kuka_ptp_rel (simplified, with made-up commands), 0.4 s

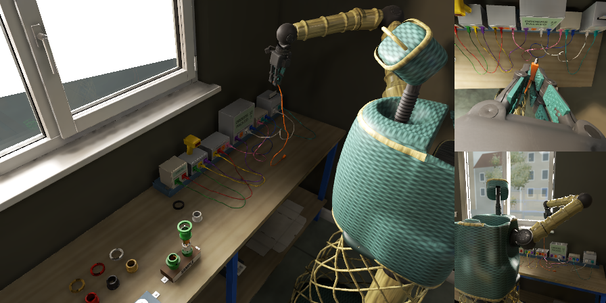R joints 143 48 53 115 -68 -80 71, 655 -233 502, 18 -6 -98, -27 -96 1, 11. Torso joints 784. Camera -81 1066 1162, 50 -63 -59, -78 -62 1

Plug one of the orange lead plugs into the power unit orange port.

PTP_REL {A1 -9.07, A2 -4.79, A3 -1.09, A4 1.06, A5 -2.85, A6 7.60, A7 0.96}
GRIP(0.5)
SET_torso({t1 1.2})
